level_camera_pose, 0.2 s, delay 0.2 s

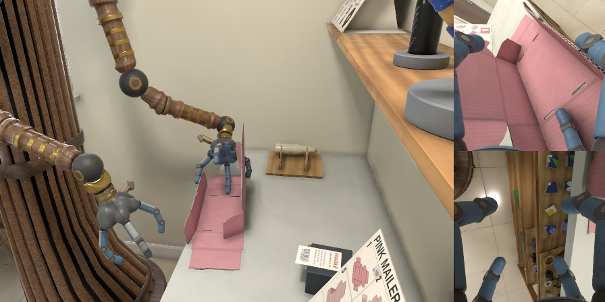R -277 697 900, 40 92 1, 49 -21 -85, 128, tips 0 -74 179, 73 0 179, 0 74 179, -74 0 179. L -27 640 1212, -4 39 -92, -98 17 12, 172, tips 0 96 179, 94 0 179, 0 -95 179, -83 -1 180. Base. Camera 1490, -1 40 92, 100 2 0
R431674475540592501549479415128t500500500i500500500m500500500r500500500 L493660553496539408402517512172t500500500i500500500m500500500r500500500 B500500500

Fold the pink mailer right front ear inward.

R432676484545590499548475416139t500495500i507500500m500506500r494500500 L493662554496540408402517511168t500499499m501503500r443501479
